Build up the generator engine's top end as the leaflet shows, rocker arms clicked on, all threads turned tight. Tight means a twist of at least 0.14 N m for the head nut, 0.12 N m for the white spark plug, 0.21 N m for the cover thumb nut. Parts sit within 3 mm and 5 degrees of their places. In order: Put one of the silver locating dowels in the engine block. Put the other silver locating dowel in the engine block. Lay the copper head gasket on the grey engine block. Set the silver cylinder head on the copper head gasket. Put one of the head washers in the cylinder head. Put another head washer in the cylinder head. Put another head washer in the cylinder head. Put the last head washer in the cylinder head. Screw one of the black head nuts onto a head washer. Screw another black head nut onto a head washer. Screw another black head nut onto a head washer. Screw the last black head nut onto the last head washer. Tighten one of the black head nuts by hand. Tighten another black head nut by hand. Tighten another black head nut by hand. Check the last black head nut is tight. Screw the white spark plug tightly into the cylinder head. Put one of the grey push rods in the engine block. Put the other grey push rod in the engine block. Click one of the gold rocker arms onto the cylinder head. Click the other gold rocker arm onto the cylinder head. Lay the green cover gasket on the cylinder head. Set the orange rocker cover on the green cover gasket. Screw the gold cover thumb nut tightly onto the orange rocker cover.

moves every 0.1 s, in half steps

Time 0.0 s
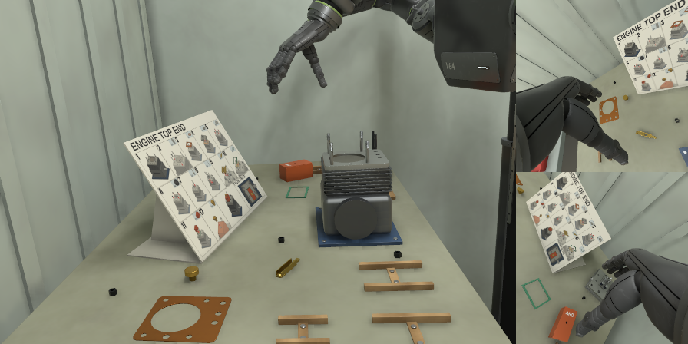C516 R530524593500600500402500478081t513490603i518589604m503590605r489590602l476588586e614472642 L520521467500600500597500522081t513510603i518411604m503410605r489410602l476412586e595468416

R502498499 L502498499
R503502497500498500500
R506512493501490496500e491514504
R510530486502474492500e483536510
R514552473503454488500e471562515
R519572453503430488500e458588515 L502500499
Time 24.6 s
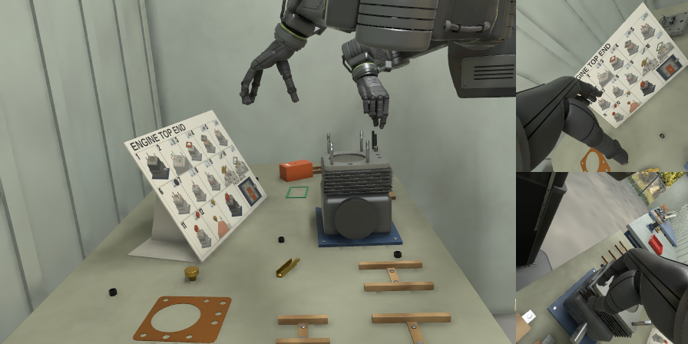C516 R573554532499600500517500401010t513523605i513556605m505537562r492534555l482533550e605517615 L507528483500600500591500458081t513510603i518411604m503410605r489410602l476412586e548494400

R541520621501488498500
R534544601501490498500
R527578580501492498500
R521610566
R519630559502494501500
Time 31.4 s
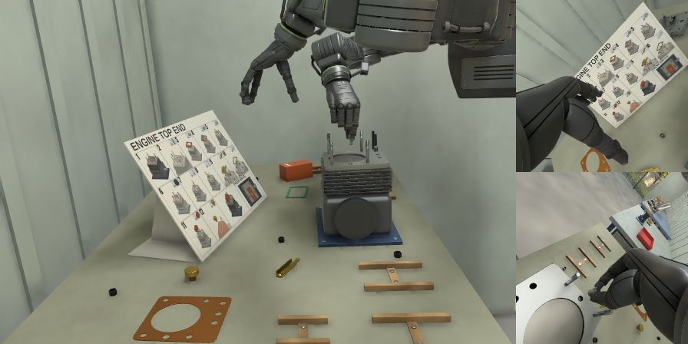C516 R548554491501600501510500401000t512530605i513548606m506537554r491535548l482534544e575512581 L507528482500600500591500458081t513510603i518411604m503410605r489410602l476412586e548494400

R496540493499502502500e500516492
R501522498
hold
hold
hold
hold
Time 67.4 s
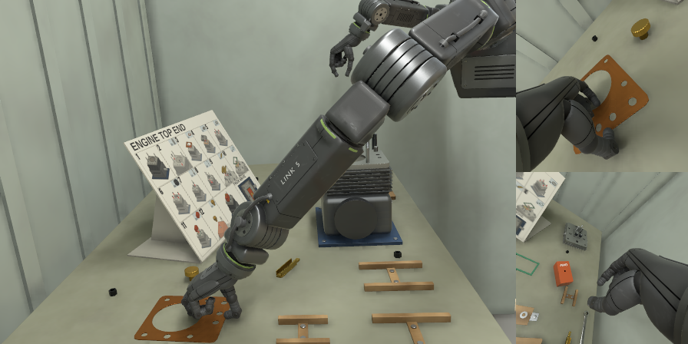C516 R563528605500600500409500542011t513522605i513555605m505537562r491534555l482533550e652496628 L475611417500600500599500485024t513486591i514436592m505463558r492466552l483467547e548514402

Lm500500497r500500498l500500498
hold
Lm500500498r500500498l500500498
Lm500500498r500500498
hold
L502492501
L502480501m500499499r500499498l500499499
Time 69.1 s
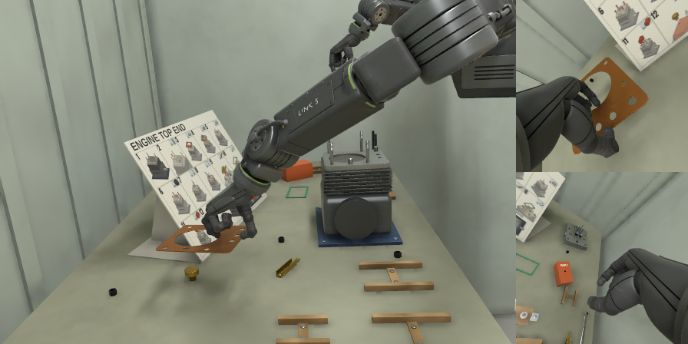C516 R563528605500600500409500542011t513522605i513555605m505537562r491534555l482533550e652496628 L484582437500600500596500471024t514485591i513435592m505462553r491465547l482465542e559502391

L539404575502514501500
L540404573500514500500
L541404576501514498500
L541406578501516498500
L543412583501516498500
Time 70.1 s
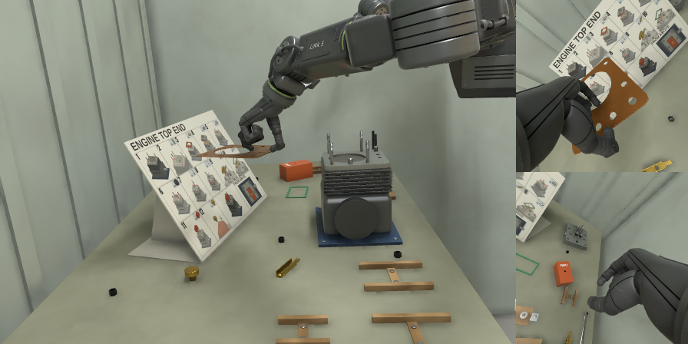C516 R563528605500600500409500542011t513522605i513555605m505537562r491534555l482533550e652496628 L501553472500600500587500451024t514485591i513435592m505462553r491465547l482465542e557499393

L557490609500522500500e439506549
L559496610500522500500
L559498610500522500500
L559500610500522500500t502487496i502511497r500499500
L559500610500522500500i500505501
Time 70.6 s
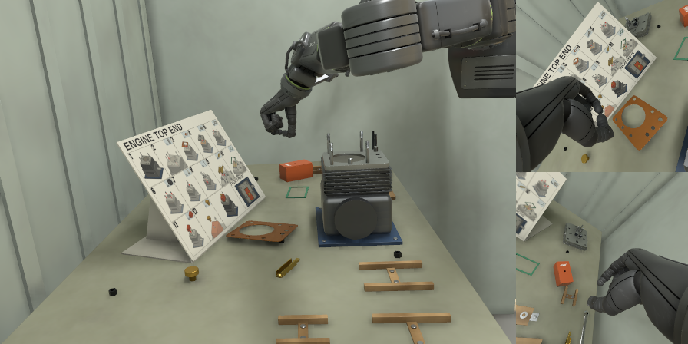C516 R563528605500600500409500542011t513522605i513555605m505537562r491534555l482533550e652496628 L511552492500600499579500439000t514468585i517454584m505462553r491464547l482465542e544501404

L550500595500518500500t500509505i499496507m500501509r500502509l501502508
L535498562502512501500t499508505i499498506
Lt499504504i499500505r500501507
Ll500500502
Lt500496500i500505500m500500501
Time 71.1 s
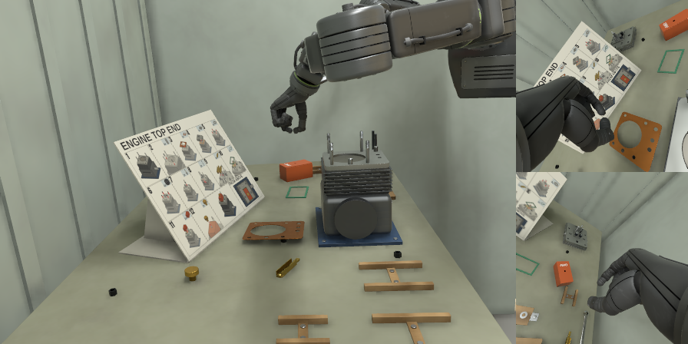C516 R563528605500600500409500542011t513522605i513555605m505537562r491534555l482533550e652496628 L517552505500600500574500433000t514472591i515454592m505463562r491466555l482467550e537503413

L501500498t500494500
hold
Ri500501501 L502498499t500496500
Rt499495501i499507502 L502498499t500496500
Rt499484502i499518502 Lt501496497i501505497l500500499
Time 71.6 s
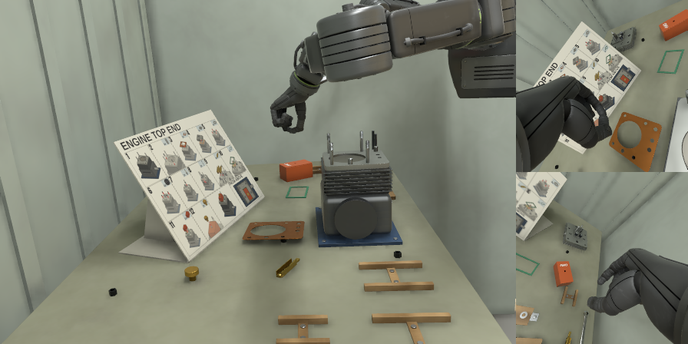C516 R563528605500600500409500542016t513520605i512560607m505537562r491534555l482533550e652496628 L517552505500600500574500433000t514466591i516456592m505464562r491466555l482468550e537503413

Rt500474500i500527499 Lt502490493i503511492m500500498r500500498l500500498
Rt501473498i501525497 Lt503485489i504516488m500500497l501500498
Rt501481497 Lt503484489r500500498l501500498
Ri500507498 Lm500500497r500500498l501499498
Lt503485489i504515488m500500497r500500498l501500498
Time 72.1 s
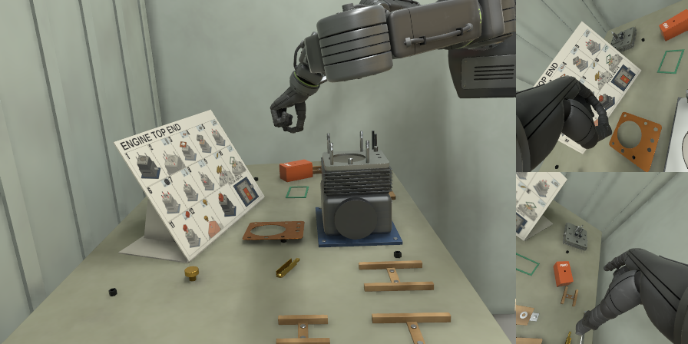C516 R563528605500600500409500542060t513490604i513588604m505537562r491534555l482533550e652496628 L517552505500600500574500433000t514466590i516458592m505464558r491466553l483467547e537503413

Lr500500498l500500498
R501500496500498500500t500504501i500496501 L501496496t503486490i504513489
R501502490500492500500t500508501i500491500 L497488489500496500500t501494495i501505494m500500501r500500501l500500501
R499504481500480500500t499511496i500489496 L492476477500492500500t500506499i499492499m500501503l500500503
R495508465502466501500t499512490i500488489 L484458460500484500500t499514501i498483501m500500505r500501503
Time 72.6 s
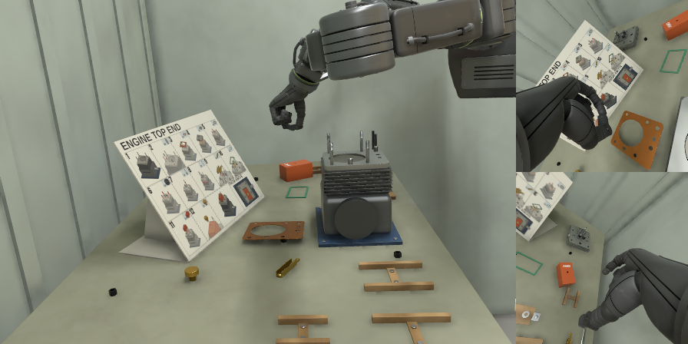C516 R563528603500600500407500536044t513500603i513577602m505537562r491534555l482533550e652496628 L516550503500600500576500435000t515468589i517454590m505464559r492466553l482467548e537503412

R493512452502452501500t500511487i500490488 L476438445500478500500t499514502i497484502r500500502l500500502
R490516439501440502500t501511496i501493499l500500499 L468422429500472500500m500499503r500500502
R490518433501432502500t500499499i500501499l501500500 L464412419500468500500i499497500l500500501
R488520430501426502500t500500497i500500497 L466414420500470500500t500501500
R489520428501426502500t500511498i501487495m500500499r500500499l500500499 L470422429500472500500r500500501
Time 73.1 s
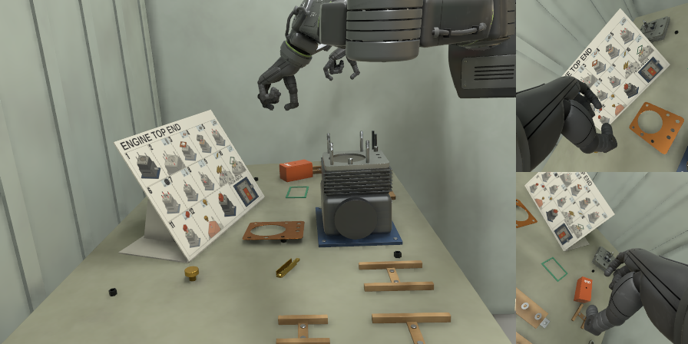C516 R561532591499600502400500494032t513508593i513570593m505537562r491534555l482533550e650497628 L510535489500600500587500450015t514480591i514441591m505463562r492466555l482467550e544498403

R487520428501426502500t502528494i504474491m500500497r500500497l500500498 L478440446500478500500t500499500i500501500
R487520428502426501500t500498498i500503499m500500501r501500500l500500501 L484458462
R487520428502424501500t499490498i498512500m500500501r500500501l500500501 L491476479500492500500
R489520428502424501500t499484499m500500502e442510498
R489520428501424502500i499506500e442506498
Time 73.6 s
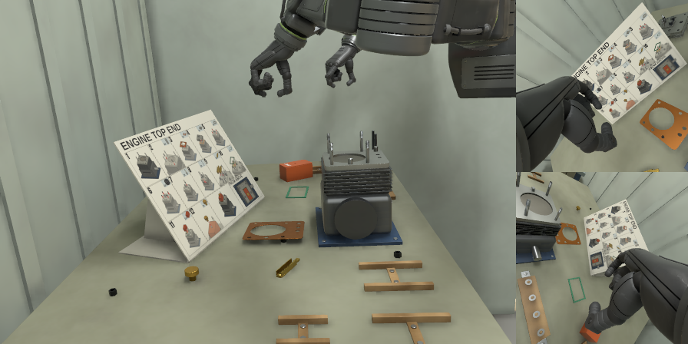C516 R558536577498600503416500445030t513510591i513569591m505537562r491534555l482533550e641500629 L507528483500600500591500458014t514479591i514442591m505463563r492467556l482467550e548495400

R489520428501426502500e433512494
R488520430499426502500e426516490
R488522430499426502500e423520487
R489522428499424502500e419518484
R489520428499424504500e417520479
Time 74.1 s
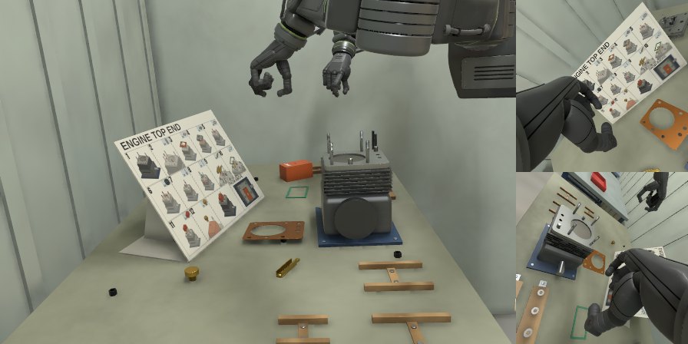C516 R555541563496600501455500411031t513509591i513570591m505537562r491534555l482533550e627502627 L507528483500600500591500458014t514479591i514442591m505463563r492467556l482467550e548495400

R487520428499426504500
R487520428499426504500
R489520428499426504500
R489520428499424504500e407522453
R488520430499424504500e406504449
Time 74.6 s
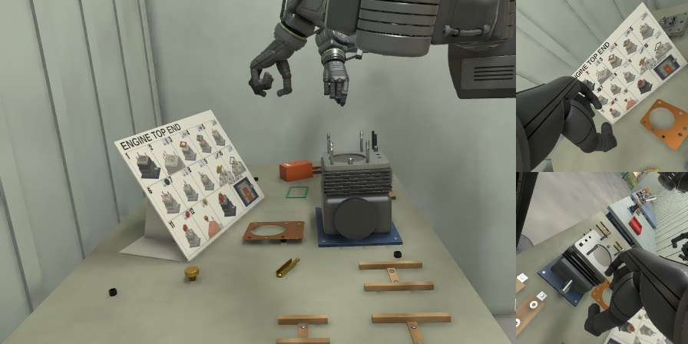C516 R552545548494600498505498400031t513509591i513570591m505537562r491534555l482533550e610507620 L507528483500600500591500458014t514479591i514442591m505463563r492467556l482467550e548496400

R489520428499426502500e405484445
R488520430499426502500e405472438
R488520430499428504500e407460433
R489520437499432504500e415460431
R491516443499440504500e426462432
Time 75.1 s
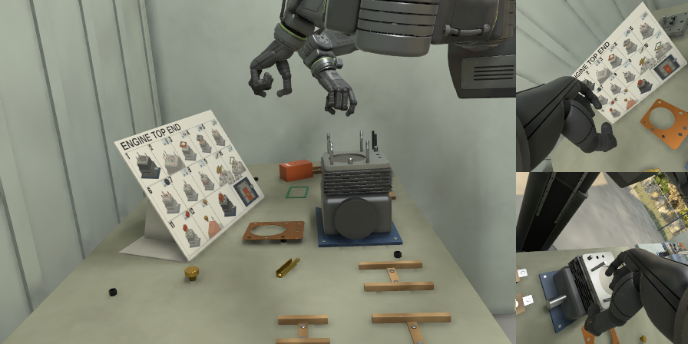C516 R550550535495600495553498415031t513509591i513570591m505537562r491534555l482533550e591502608 L507528483500600500591500458014t514479591i514442591m505463563r492467556l482467550e548495400

R493512457499452502500e443470443
R498508470499466502500e458478455
hold
R502500494
hold
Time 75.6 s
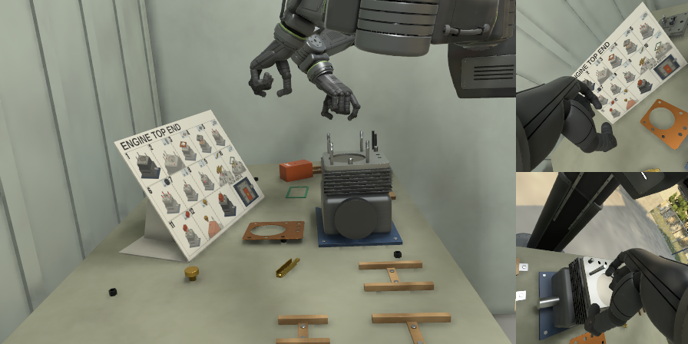C516 R549551529495600493568499427031t513509591i513570591m505537562r491534555l482533550e584497600 L507528483500600500591500458014t514479591i514442591m505463563r492467556l482467550e548495400

hold
hold
B501500501
B503497508
B507493520
B512489533
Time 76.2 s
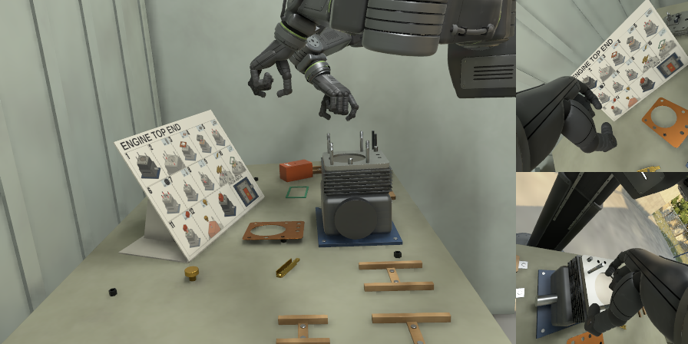C516 R547551528495600493571499429031t513509591i513570591m505537562r491534555l482533550e580497600 L507528480500600501592500462014t514479591i514442591m505463563r492467556l482467550e550495399

B517486544
B521483554
B525481562
B527479569
B529477574
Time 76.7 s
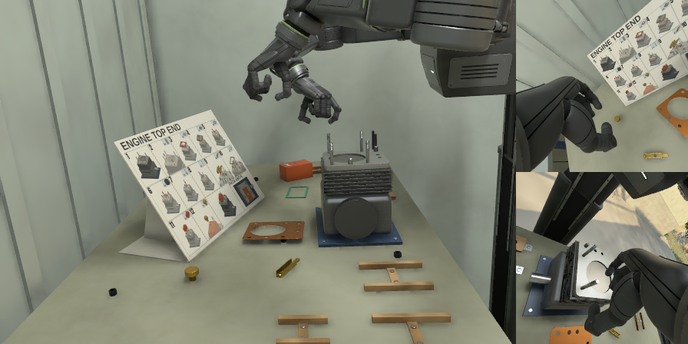C516 R533551521497600492585498447031t513509591i513570591m505537562r491534555l482533550e553498599 L505528465500600500599500483014t514479591i514442591m505463563r492467556l482467550e564495396

B530476577
B531476577
B530477575
B528478572
B526480566
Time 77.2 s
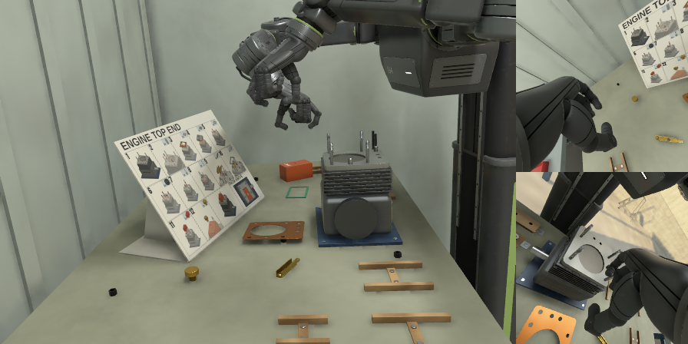C516 R520551508499600492596498472031t513509591i513570591m505537562r491534555l482533550e517497588 L509528447500600500599500511014t514479591i514442591m505463563r492467556l482467550e585495397

B523482559
B519484549
B515488539
B510492527
B505495514
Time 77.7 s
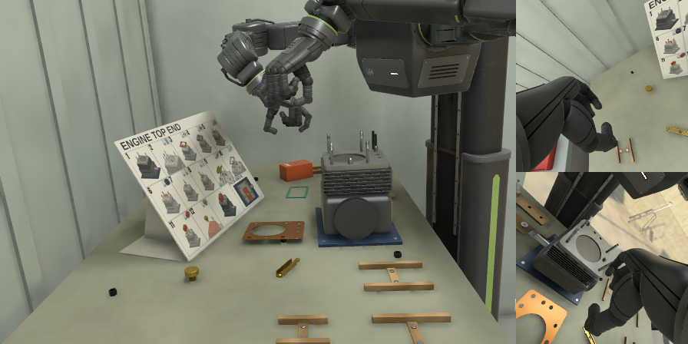C516 R515551500501600492599498487031t513509591i513570591m505537562r491534555l482533550e497497577 L513528437500600500597500526014t514479591i514442591m505463563r492467556l482467550e597495400

hold
hold
hold
hold
L499500502
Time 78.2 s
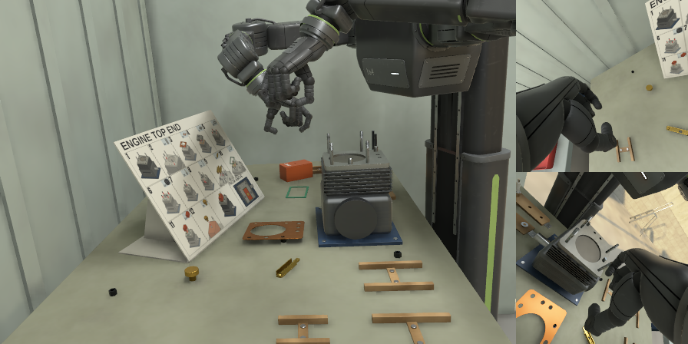C516 R515551500500600492599499487031t513509591i513570591m505537562r491534555l482533550e497497576 L513528437500600500596500526014t514479591i514442591m505463563r492467556l482467550e598495400

hold
hold
hold
R497510510e499496502
R490526520e498494508
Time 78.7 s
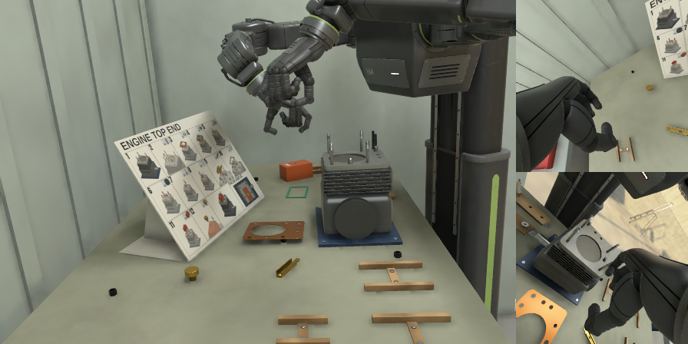C516 R515552500500600492599499487031t513509591i513570591m505537562r491534555l482533550e497497576 L513528437500600500596500526014t514479591i514442591m505463563r492467556l482467550e598495400

R478550535e500506521
R470572548e501522527
R469600552
R475622545
R492634521499500502500e507572496
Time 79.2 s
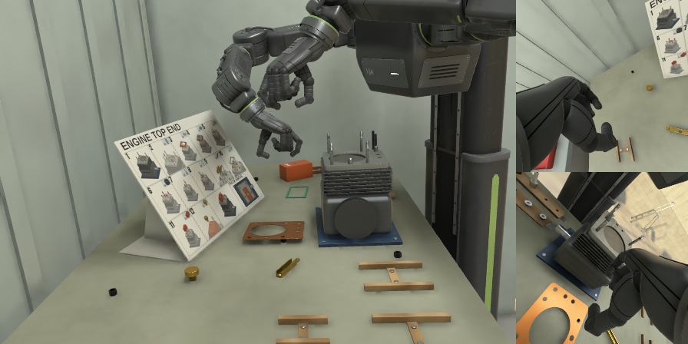C516 R509569508501600492599498487031t513509591i513570591m505537562r491534555l482533550e497503581 L513528437500600500596500526014t514479591i514442591m505463563r492467556l482467550e598495400

R512636495e510574472
R529626469e513572447
R537608456
R535580458
R528556468
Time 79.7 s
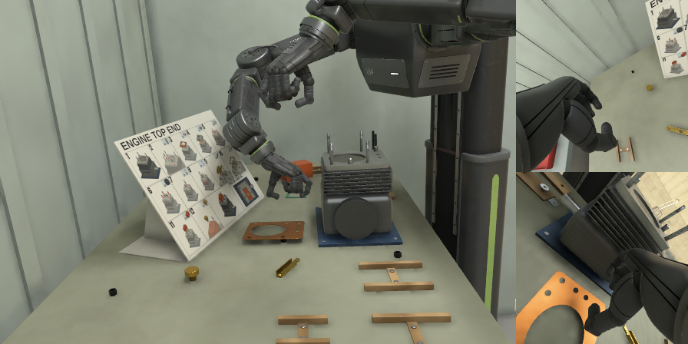C516 R514592502500600492599499487031t513509591i513570591m505537562r491534555l482533550e499517573 L513528437500600500596500526014t514479591i514442591m505463563r492467556l482467550e598495400

R517532482
hold
hold
hold
R502498501
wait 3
